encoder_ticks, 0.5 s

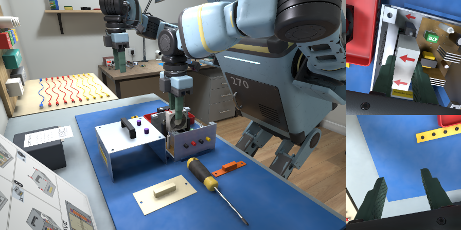R joints 138 38 -87 87 -76 105 -129, 548 -221 200, 0 -1 -100, -1 100 -1, 50. L joints 148 18 -111 102 -66 74 76, 464 44 97, 0 0 -100, -1 100 0, 24. Torso joints 357. Base. Camera 768 583 365, -44 -80 -40, -88 48 -1
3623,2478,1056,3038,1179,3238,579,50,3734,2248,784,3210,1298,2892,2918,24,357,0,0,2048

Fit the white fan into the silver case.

3623,2478,1056,3038,1179,3238,579,50,3720,2247,774,3216,1280,2875,2925,1,357,0,0,2048
